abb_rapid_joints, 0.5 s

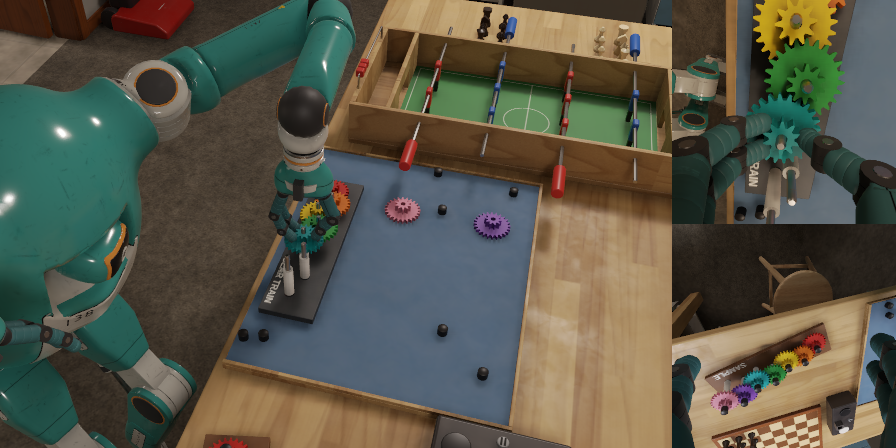R joints 125 110 -53 133 130 -91 -38, 333 -250 251, 16 23 -96, -17 96 20, 126, tips 0 -75 146, 12 74 147, -12 74 147. L joints 92 95 -49 139 -74 90 89, 352 257 90, -1 -1 -100, 94 34 -2, 19, tips 0 19 146, 12 -18 147, -12 -18 147. Torso joints 363. Base. Camera 855 -462 952, -38 61 -70, 85 53 0
T_ROB_R: MoveAbsJ [124.5,110.3,-53.5,133.5,129.8,-91.0,-38.0], vmax, fine, tool0;
T_ROB_R: g_MoveTo 126.1;
T_ROB_R: Set_thumb [0.0,-74.9,145.6];
T_ROB_R: Set_index [11.5,73.6,146.7];
T_ROB_R: Set_middle [-11.5,73.6,146.7];
T_ROB_L: MoveAbsJ [92.1,94.9,-48.7,138.8,-74.4,90.5,89.4], vmax, fine, tool0;
T_ROB_L: g_MoveTo 19.0;
T_ROB_L: Set_thumb [0.0,18.5,145.7];
T_ROB_L: Set_index [11.5,-17.5,146.8];
T_ROB_L: Set_middle [-11.5,-17.6,146.8];
Set_torso [363.2];
Set_base [0.0,0.0,0.0];

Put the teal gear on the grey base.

T_ROB_L: MoveAbsJ [92.0,94.9,-48.7,138.9,-74.5,90.4,89.4], vmax, fine, tool0;
T_ROB_L: g_MoveTo 31.0;
T_ROB_L: Set_thumb [0.0,24.9,146.0];
T_ROB_L: Set_index [11.5,-24.7,147.0];
T_ROB_L: Set_middle [-11.5,-24.8,147.1];
Set_base [0.0,0.1,0.0];
